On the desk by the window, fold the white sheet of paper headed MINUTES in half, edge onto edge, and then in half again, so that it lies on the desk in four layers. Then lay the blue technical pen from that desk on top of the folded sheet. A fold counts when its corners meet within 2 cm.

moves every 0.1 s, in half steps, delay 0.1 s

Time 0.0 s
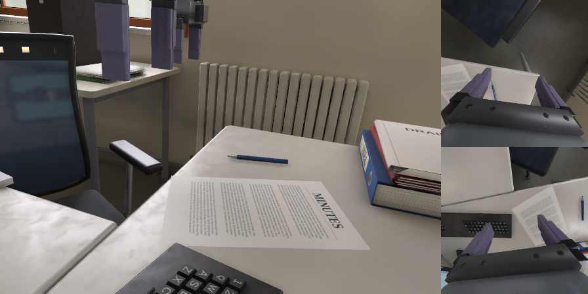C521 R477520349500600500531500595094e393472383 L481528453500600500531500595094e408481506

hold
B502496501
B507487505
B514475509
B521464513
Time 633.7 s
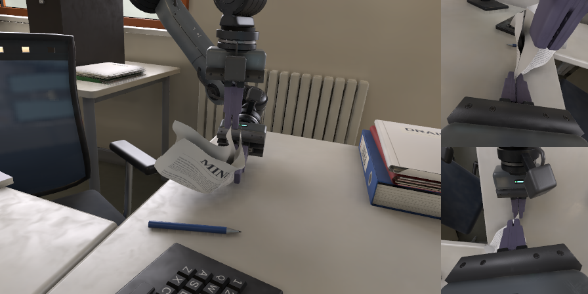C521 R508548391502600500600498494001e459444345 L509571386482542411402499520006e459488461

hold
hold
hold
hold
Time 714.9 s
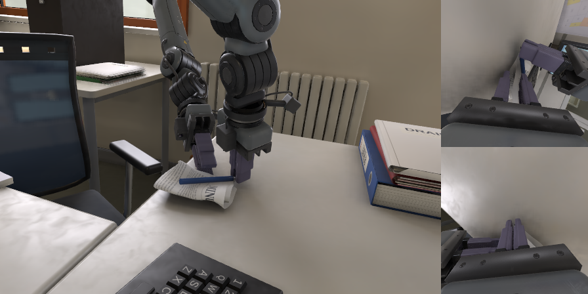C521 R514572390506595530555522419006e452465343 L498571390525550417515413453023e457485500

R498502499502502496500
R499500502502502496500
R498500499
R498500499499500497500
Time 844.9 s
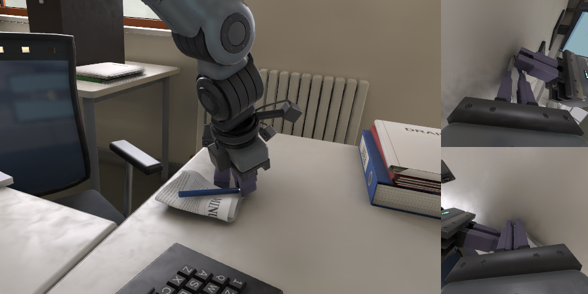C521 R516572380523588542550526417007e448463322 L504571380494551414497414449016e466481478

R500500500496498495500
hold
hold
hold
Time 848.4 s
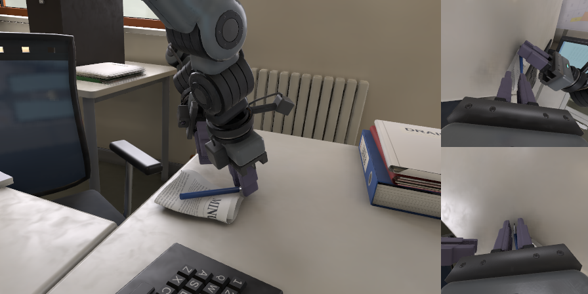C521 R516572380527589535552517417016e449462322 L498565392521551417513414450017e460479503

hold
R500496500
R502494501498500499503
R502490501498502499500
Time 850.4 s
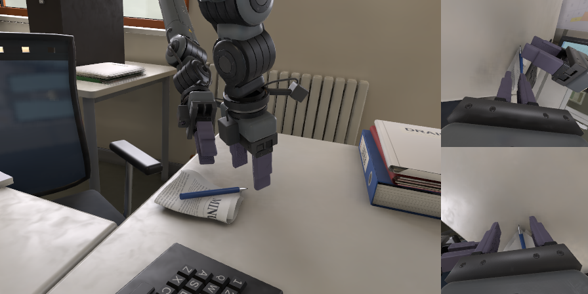C521 R518567383517595524548514413062e454457333 L498565392521551417513414450017e460479503

hold
R500490500497500501506 L498498504500502500504
R499480497497498501514 L498494508500502500512
R499470497498498499500 L501490512500502500500
R496466491496496498521 L500488513500502500522
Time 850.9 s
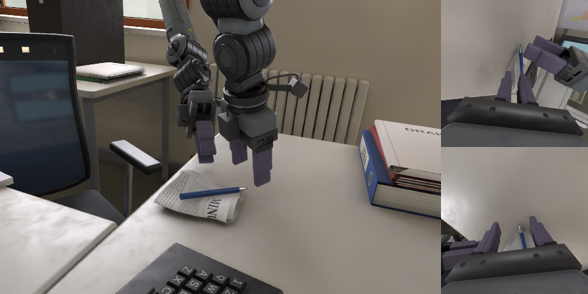C521 R517565383516596524548513413062e454455332 L498564393520551417512414450017e460479504

R489464483496494500500 L496486516500504500500
R485464474496490500516e501460469 L494486519500504500512
R480468466494488499500 L496486520499504502500
R478470465494488499500 L495486518499504502508
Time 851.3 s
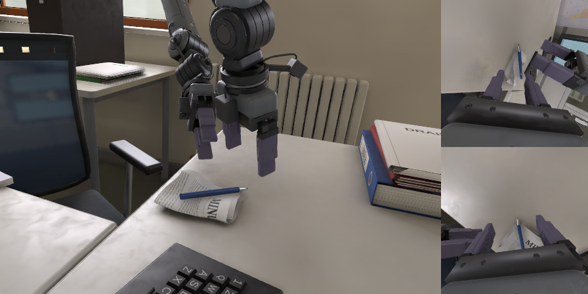C521 R515557379516596521552510415088e455448326 L497561397519552416511414450047e460476508

R476474464496490500500 L497488519
R478476465496490500500 L494486519500504500507
R477478463496490500500 L496486520
R477480463496490498500 L496486520498504499508
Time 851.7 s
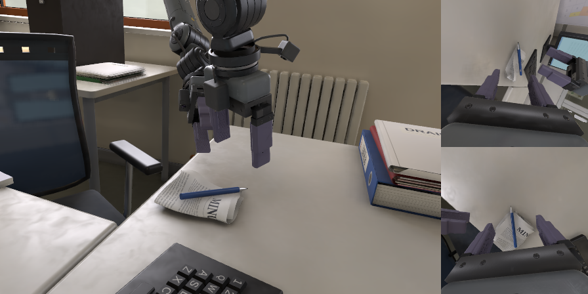C521 R510551371516597519559506420088e453441318 L496558401516551416510414450062e460473512

R475480462496492498500 L493488521
R474482463496492500500 L493488521500502500507
R475482462496492498500 L495488522500504500500
R475484462496492498500 L496488520498504499505
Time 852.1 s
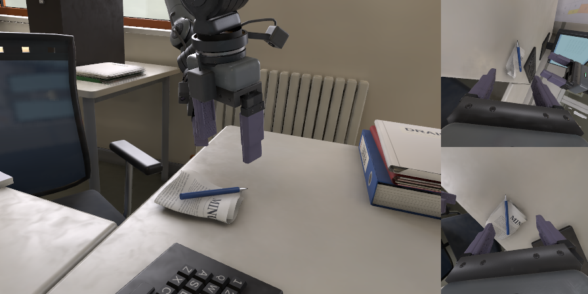C521 R505547363516597517565503424088e449436309 L495555405515551415509414450077e459470517

R474488461498492499500 L494488519
R476492464498494499500 L492488519499502502503
R482494470498496499500 L496492516
R488494480498496499500 L499494511498502499500
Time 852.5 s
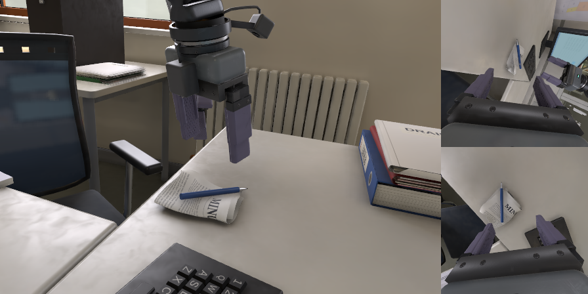C521 R499544355516597516569500428088e444433301 L494553410513550415508414450085e457467521

R492498489
L499500502
hold
R500500500
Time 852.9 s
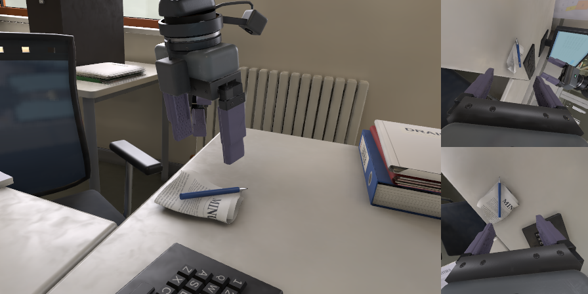C521 R498543352516597515570500429088e442432299 L493552411512550414507413451085e457467522

hold
hold
hold
R501500498
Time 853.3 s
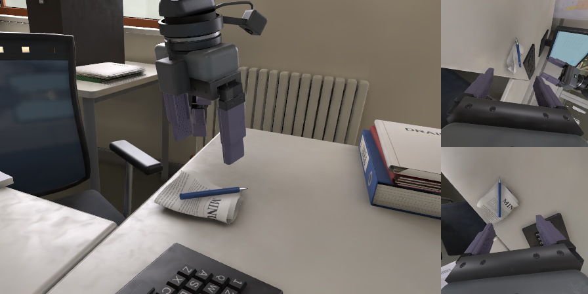C521 R498543352516597515570500429088e443432299 L493552411512550414507413451085e457467522

hold
hold
hold
hold
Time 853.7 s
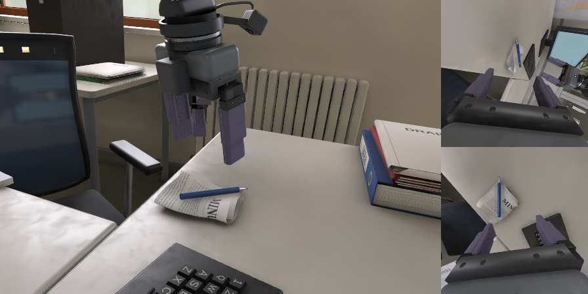C521 R498543351516597515570500429088e442432299 L493552411512550414507413451085e457467522

hold
hold
hold
hold
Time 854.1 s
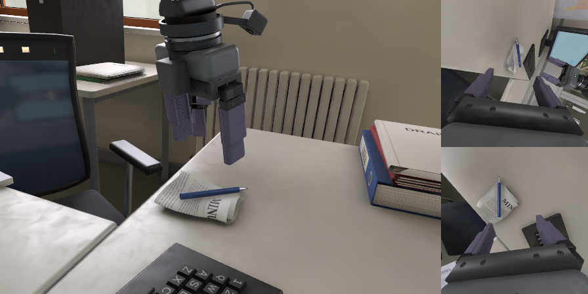C521 R498543351516597515570500429088e442432299 L493552411512550414507413451085e457467522

hold
hold
hold
hold
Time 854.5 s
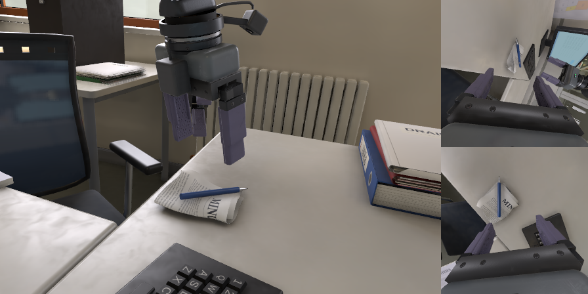C521 R498543351516597515570500429088e442432299 L493552411512550414507413451085e457467522

hold
hold
hold
hold
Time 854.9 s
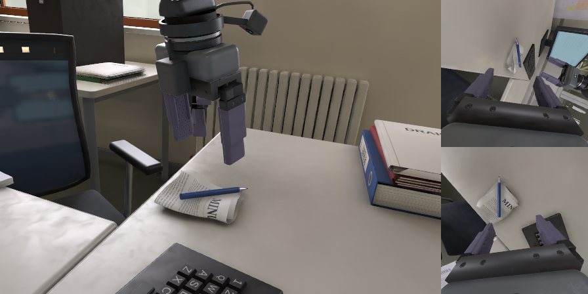C521 R498543351516597515570500429088e442432299 L493552411512550414507413451085e457467522

hold
hold
hold
hold
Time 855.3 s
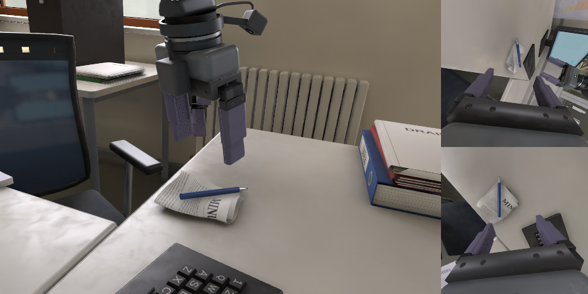C521 R498543351516597515570500429088e442432299 L493552411512550414507413451085e457467522

hold
hold
hold
hold
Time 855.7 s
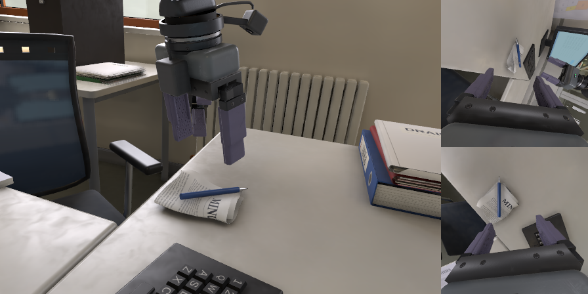C521 R498543351516597515570500429088e442432299 L493552411512550414507413451085e457467522

hold
hold
hold
hold
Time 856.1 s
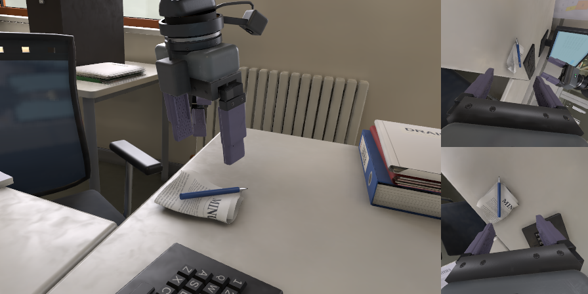C521 R498543351516597515570500429088e442432299 L493552411512550414507413451085e457467522

hold
hold
hold
hold
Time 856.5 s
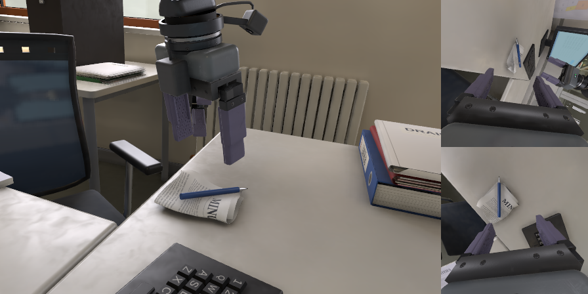C521 R498543351516597515570500429088e442432299 L493552411512550414507413451085e457467522

hold
hold
hold
hold
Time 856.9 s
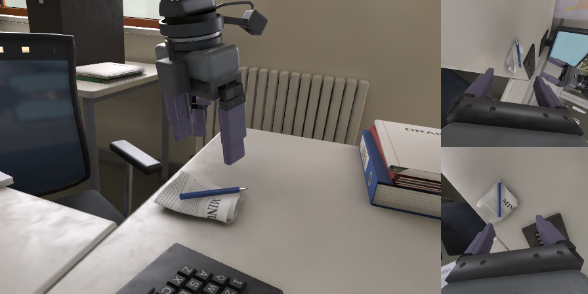C521 R498543351516597515570500429088e442432299 L493552411512550414507413451085e457467522

hold
hold
hold
hold
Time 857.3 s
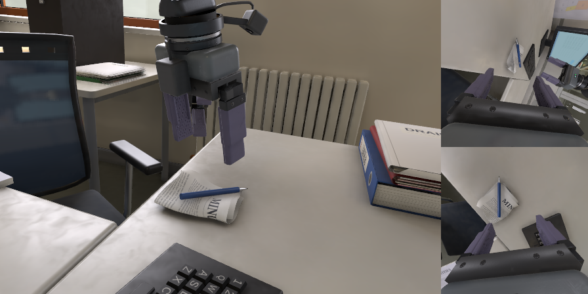C521 R498543351516597515570500429088e442432299 L493552411512550414507413451085e457467522

hold
hold
hold
hold
